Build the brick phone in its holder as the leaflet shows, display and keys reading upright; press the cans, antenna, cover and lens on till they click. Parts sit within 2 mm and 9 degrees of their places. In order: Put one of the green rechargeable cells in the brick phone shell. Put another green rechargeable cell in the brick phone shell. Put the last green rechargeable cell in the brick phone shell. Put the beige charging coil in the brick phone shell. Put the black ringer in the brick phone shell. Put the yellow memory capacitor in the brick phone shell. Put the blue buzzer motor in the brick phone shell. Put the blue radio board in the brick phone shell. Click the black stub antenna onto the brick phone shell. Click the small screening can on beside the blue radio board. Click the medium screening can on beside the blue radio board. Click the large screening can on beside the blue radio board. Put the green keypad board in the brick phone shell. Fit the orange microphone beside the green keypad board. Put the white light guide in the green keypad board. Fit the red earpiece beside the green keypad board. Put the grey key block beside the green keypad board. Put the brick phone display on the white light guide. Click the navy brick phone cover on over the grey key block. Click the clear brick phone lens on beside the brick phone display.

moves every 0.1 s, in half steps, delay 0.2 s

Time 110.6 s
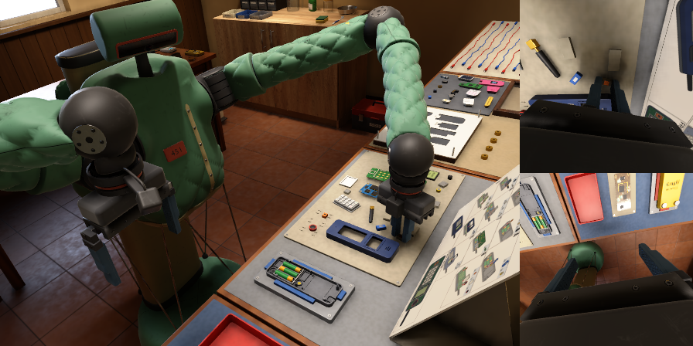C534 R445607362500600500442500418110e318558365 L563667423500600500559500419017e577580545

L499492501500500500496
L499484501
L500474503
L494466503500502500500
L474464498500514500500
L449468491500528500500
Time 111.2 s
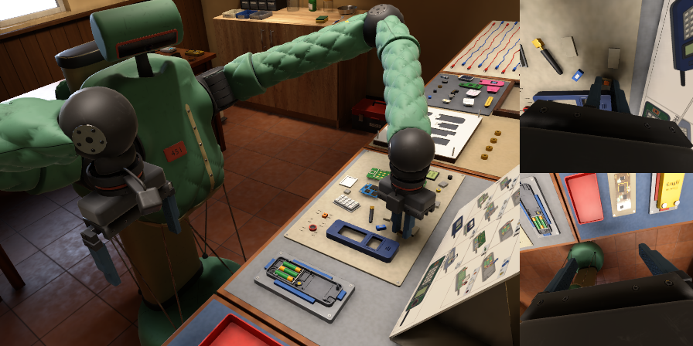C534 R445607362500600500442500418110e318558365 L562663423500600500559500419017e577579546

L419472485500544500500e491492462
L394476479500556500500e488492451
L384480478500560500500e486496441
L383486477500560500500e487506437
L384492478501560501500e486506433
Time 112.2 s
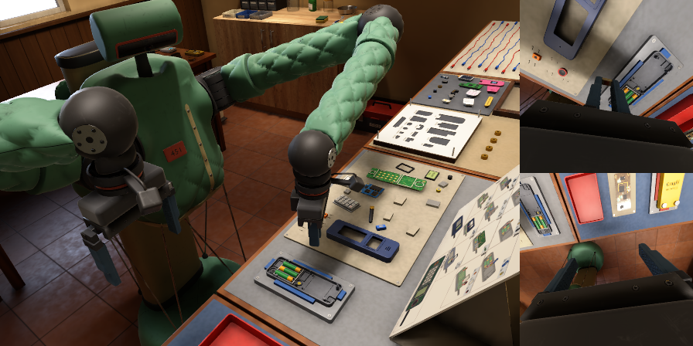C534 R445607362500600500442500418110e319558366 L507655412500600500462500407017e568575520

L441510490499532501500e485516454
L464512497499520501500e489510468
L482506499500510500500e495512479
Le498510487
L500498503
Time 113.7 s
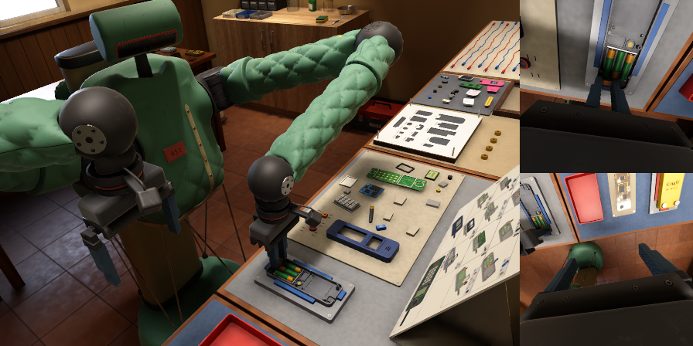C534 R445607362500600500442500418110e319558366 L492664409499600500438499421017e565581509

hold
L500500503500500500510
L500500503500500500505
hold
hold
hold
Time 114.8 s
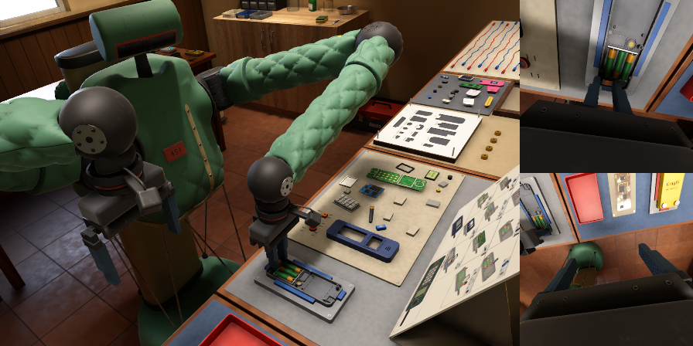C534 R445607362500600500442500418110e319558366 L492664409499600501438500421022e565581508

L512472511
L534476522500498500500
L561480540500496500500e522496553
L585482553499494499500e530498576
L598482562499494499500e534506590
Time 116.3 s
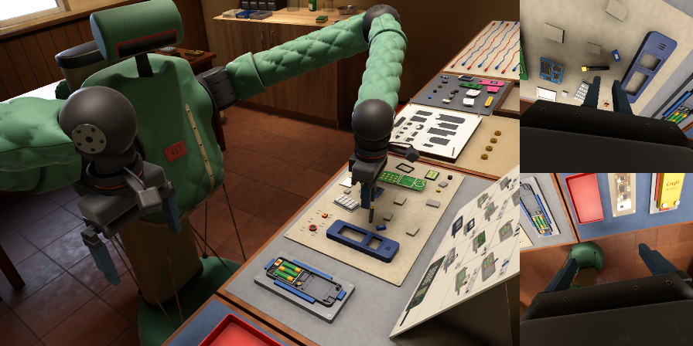C534 R445607362500600500442500418110e318558365 L550655443499600500449500414022e580583565

L601500562500494497500e500520559
L598502562500494497500e500522554
L601504562500494500500e498522550
L602506563500492500500e498522544
L602508563501492499500e498524541
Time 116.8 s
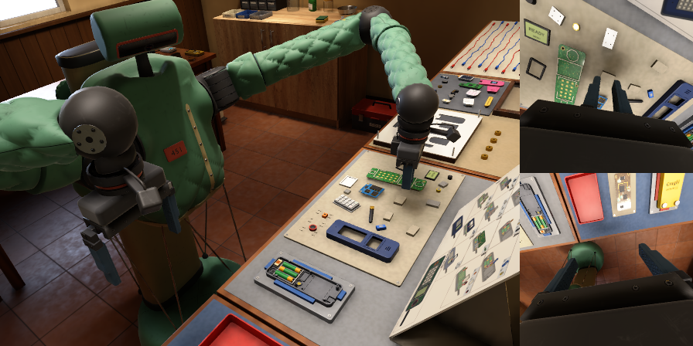C534 R445607362500600500442500418110e318558365 L581656460500600500454500411022e580589588

L593510558501494499500e499522531
L579514550500496500500e500518521
L560514538499496499500
L541514526
L523508516501498499500
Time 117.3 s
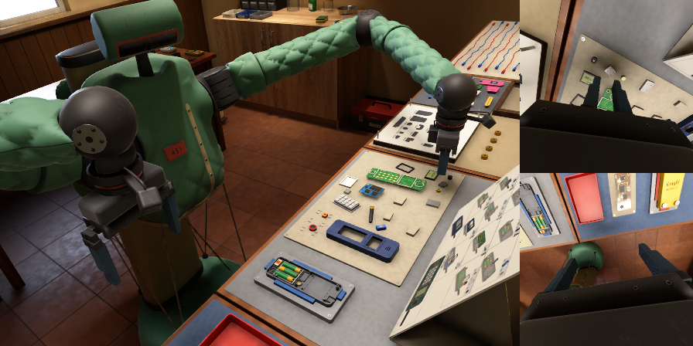C534 R445607362500600500442500418110e318558365 L605659474499600500459500409022e579593597

L509502508
hold
hold
hold
hold
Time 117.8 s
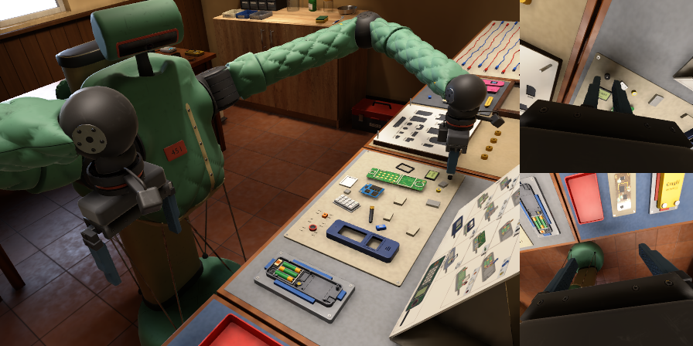C534 R445607362500600500442500418110e318558365 L611661478500600500461500408022e579595600

hold
L497498500
hold
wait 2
L499512501
L499526501
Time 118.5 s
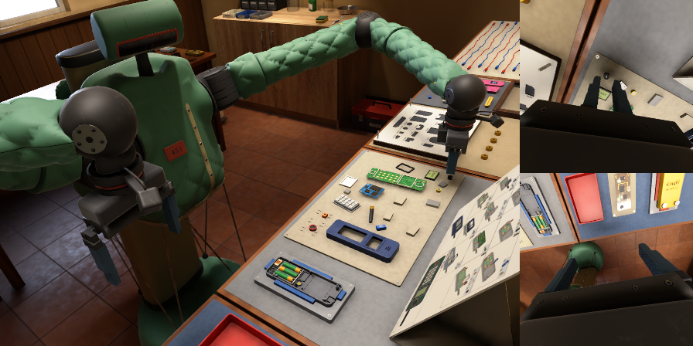C534 R445607362500600500442500418110e318558365 L611661477500600500461500408022e579595599

L499526501
L499516501
hold
hold
hold
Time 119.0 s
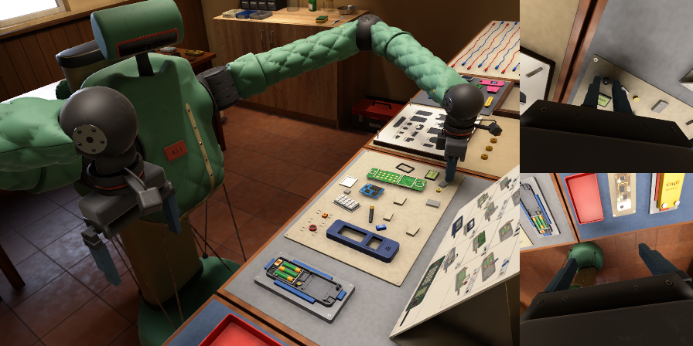C534 R445607362500600500442500418110e318558365 L611667477500600501461500408022e579597599

L499498501500500500487
hold
hold
L500498503499500499497
L500494503
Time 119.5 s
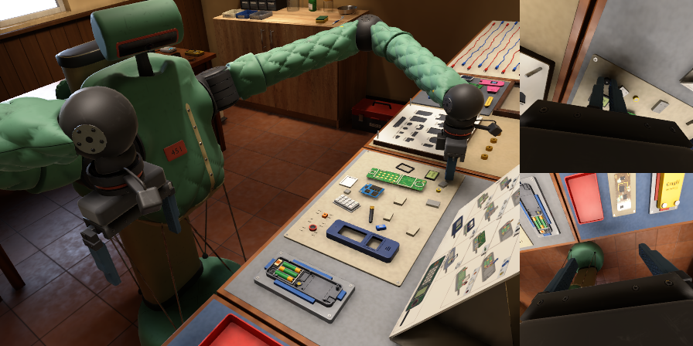C534 R445607362500600500442500418110e318558365 L611667477500600501461501408011e579597599

L499488504
L499478501
L499470501e499486489
L487468494
L464472480500502500500
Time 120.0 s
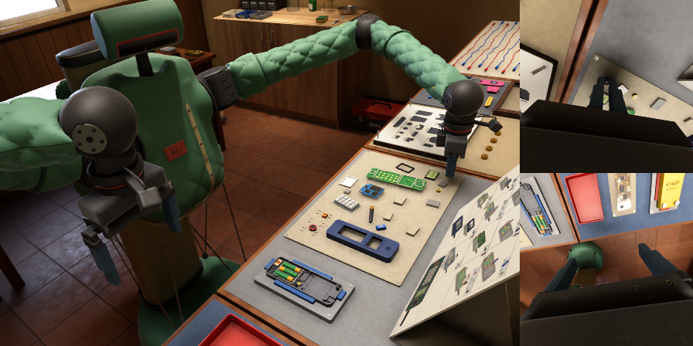C534 R445607362500600500442500418110e318558365 L611663477500600500461500408010e579595599

L436476463500504500500
L414478449500506500500e508484453
L401482442501506501500e509482443
L395486440501506501500e508482437
L392488437499508501500e507482433
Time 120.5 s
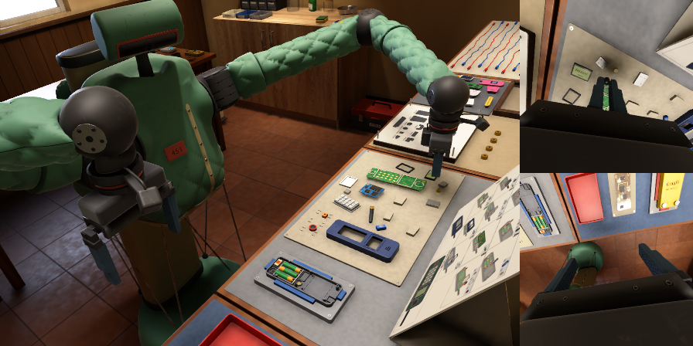C534 R445607362500600500442500418110e318558365 L595657468501600500457500409010e579592594

L397490438499506501500
L397490438500506500500
L398492440500506500500e503486419
L394494438499506501500e500484414
L397494441499506501500e497488411
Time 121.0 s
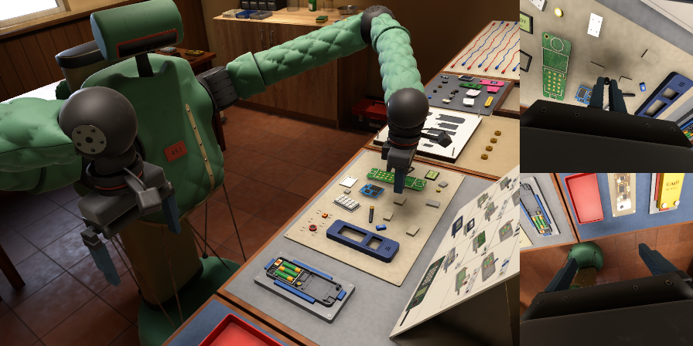C534 R445607362500600500442500418110e318558365 L566655450501600501452501412010e580586577

L398496440500506500500e496490410
L398498440500508500500e491490403
L394498438499508501500e487492396
L394498438499506501500e482492397
L397498438499506501500e478492396
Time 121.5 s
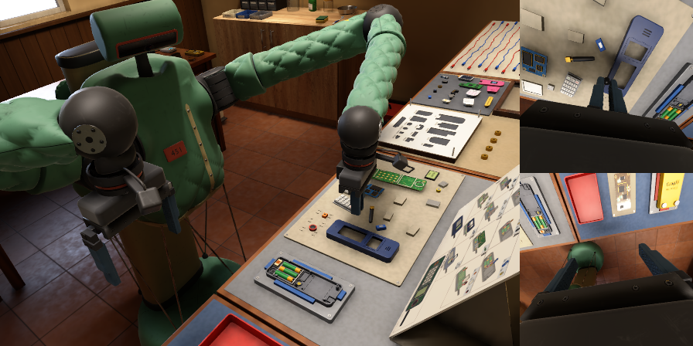C534 R445607362500600500442500418110e318558365 L537655433501600501446501416010e578581553

L400500441500506500500
L395502440500506500500
L394506438499506501500
L401506442499506501500e463504398
L414508452500506500500e462502408
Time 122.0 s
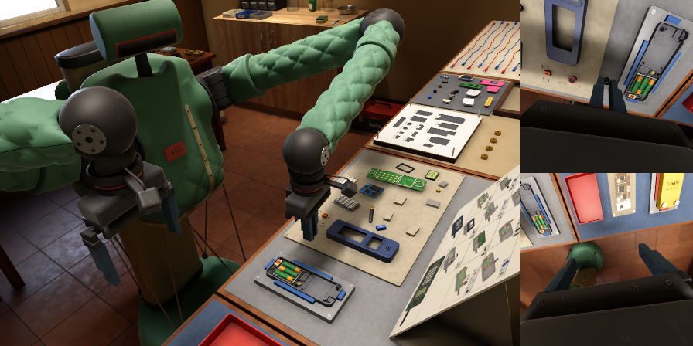C534 R445607362500600500442500418110e319558366 L505656414500600501441501419010e569578520

L433508463e468508428
L455510475497504500500e479516449
L475506486e489510471
Le494508483
L497496503
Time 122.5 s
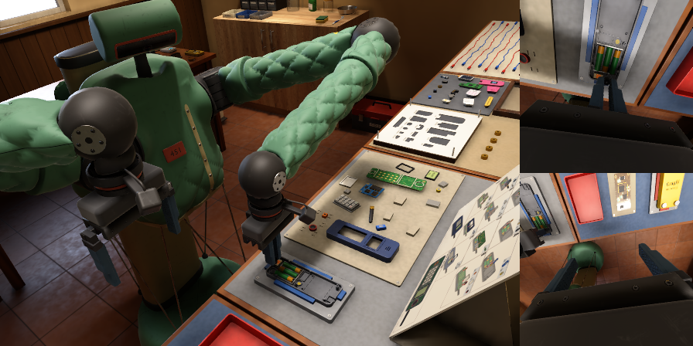C534 R445607362500600500442500418110e319557366 L489659404500600501438501421010e562577504

hold
hold
hold
hold
L502498504
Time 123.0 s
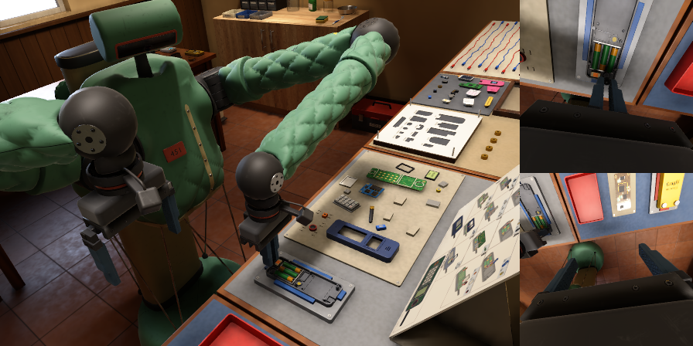C534 R445607362500600500442500418110e319557366 L488659404500600500438500421010e561577504

hold
hold
hold
L497508503
L497518503499500499500
L497520503
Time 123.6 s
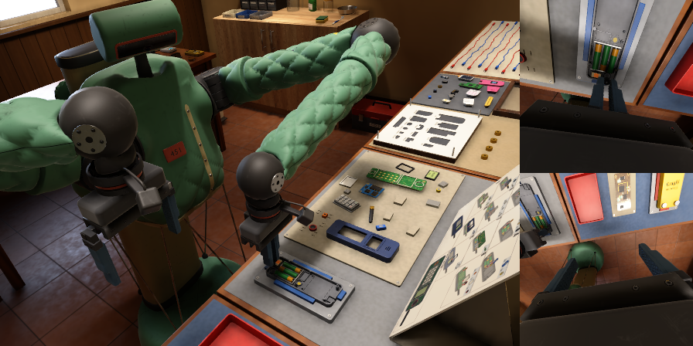C534 R445607362500600500442500418110e319557366 L489659405500600500438500421010e562578504

L500516503499500499500
L500510503
L497506503
hold
L500500503
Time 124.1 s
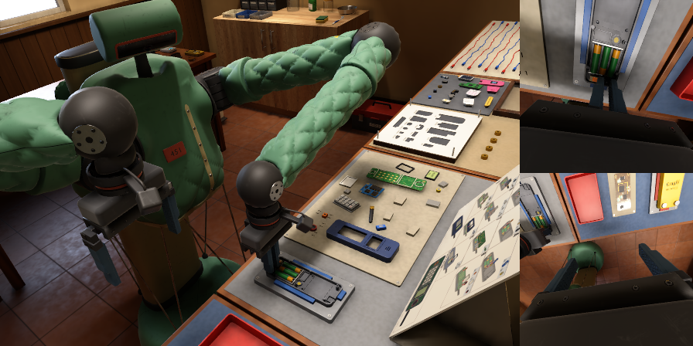C534 R445607362500600500442500418110e319557366 L488664405501600499438500421010e562580503

hold
hold
hold
L500498503500500500505
hold
hold
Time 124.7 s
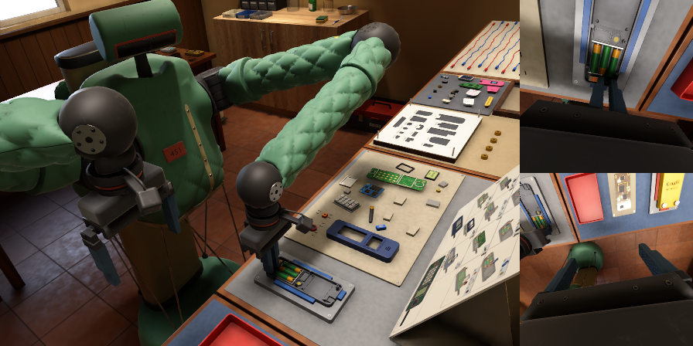C534 R445607362500600500442500418110e319557366 L488664405501600500438500421010e562580503

hold
L499496501
L499492501
L500484503
L500476503
L512474511500494500506
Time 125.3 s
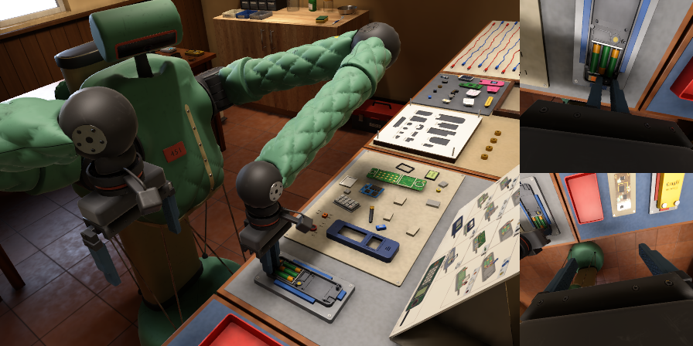C534 R445607362500600500442500418110e319557366 L488663405501600500438501421015e562580503

L535476524500486500500
L563478538500478500500e524490554
L589480551500470500500e532490575
L605482560500466500500e535498589
L603486562500466500500e532504589
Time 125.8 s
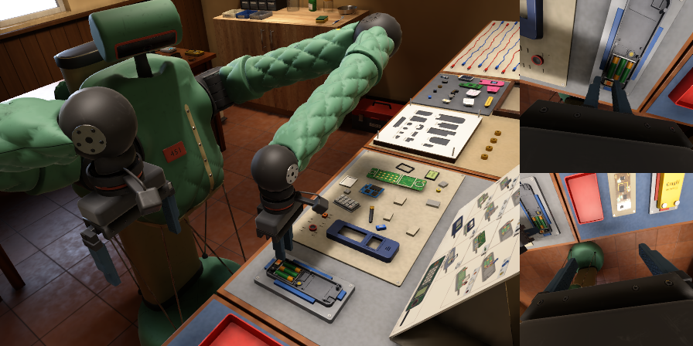C534 R445607362500600500442500418110e319557366 L499658410501600500449501414021e565577511

L602490560500466500500e528504588
L602490560500464500500e525506585
L602492560500464500500e522510582
L605496560500466500500e518512581
L605496560500466500500e514512577
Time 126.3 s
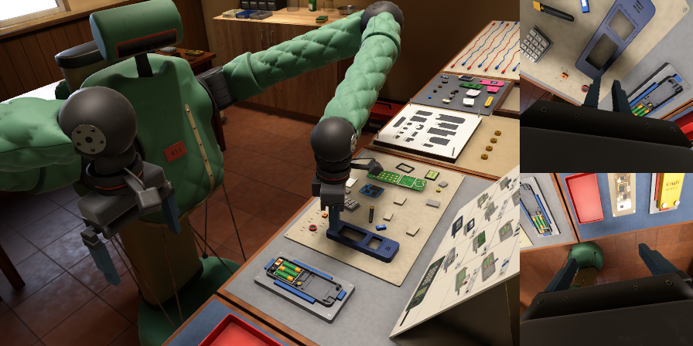C534 R445607362500600500442500418110e318558365 L531655428501600500484500401021e575576544

L603496562500466500500e510514572
L603498562500464500500e509516570
L605502560501464499500e507518566
L603502559501466499500e506518559
L605504560500466500500e504520558
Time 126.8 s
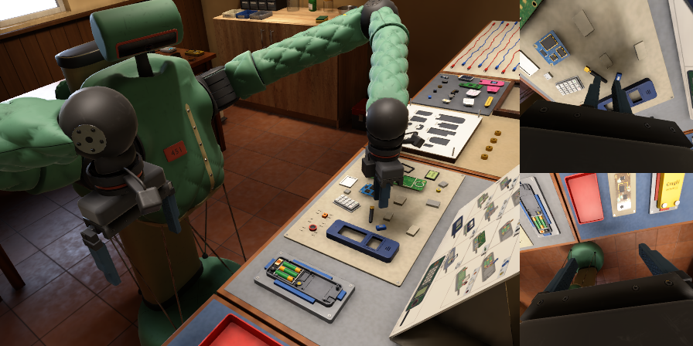C534 R445607362500600500442500418110e318558365 L561655444500600500518500402021e578579568

L608506563500464500500e503520554
L603508562499464499500e501520550
L595512556499468499500e500518538
L586514551500472500500
L564514537501478499500
